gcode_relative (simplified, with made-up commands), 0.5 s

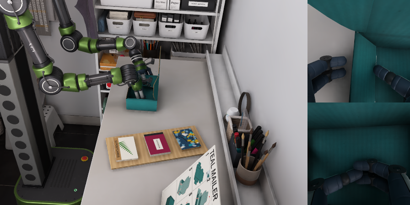R 557 -34 2, 31 11 -94, 6 -99 -9, 0, tips 0 -3 125, 12 0 129, -12 0 125. L 589 85 26, 49 2 -87, -3 -100 -4, 45, tips 0 33 130, 12 -28 131, -12 -29 131. Base. Camera 609 -1318 923, 0 81 -59, 100 3 5

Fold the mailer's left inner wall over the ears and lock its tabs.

T1 G91 G1 X0.0 Y0.0 Z0.0 A0.0 B0.0 C0.0 S0.1
T1 M100 (thumb) 0.0 -14.2 9.0
T1 M100 (index) 0.0 12.1 7.0
T1 M100 (middle) 0.0 10.1 6.0
T2 G91 G1 X14.3 Y-1.2 Z-5.3 A-3.0 B-2.7 C0.5 S36.2
T2 M100 (thumb) 0.0 0.0 0.9
T2 M100 (index) 0.0 8.1 0.0
T2 M100 (middle) 0.0 8.2 0.0
